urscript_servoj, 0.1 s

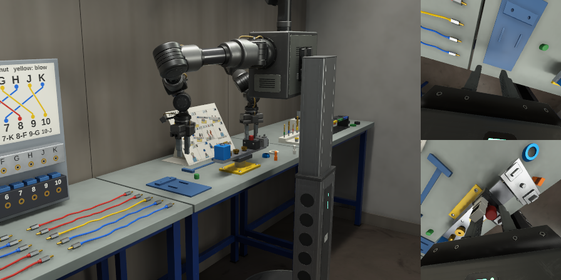R joints 83 2 -124 137 -70 -30 78, 261 -118 144, 0 0 -100, -59 -80 0, 36. L joints 92 73 -122 134 -67 -20 -34, 301 420 177, 0 0 -100, -1 -100 0, 41. Torso joints 932. Base. Camera -697 1824 613, 51 -83 -22, -85 -52 -1
servoj([1.4501, 0.0311, -2.1715, 2.3888, -1.2207, -0.5162, 1.3676]) # right
rq_move(171) # right
servoj([1.5995, 1.2685, -2.1282, 2.3362, -1.1660, -0.3551, -0.5867]) # left
rq_move(160) # left
set_torso([0.932])
set_base([0.000, 0.000, 0.0000])

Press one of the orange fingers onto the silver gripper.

servoj([1.4498, 0.0321, -2.1718, 2.3888, -1.2203, -0.5159, 1.3664]) # right
servoj([1.5992, 1.2676, -2.1282, 2.3362, -1.1660, -0.3554, -0.5858]) # left
set_base([0.000, 0.000, 0.0004])
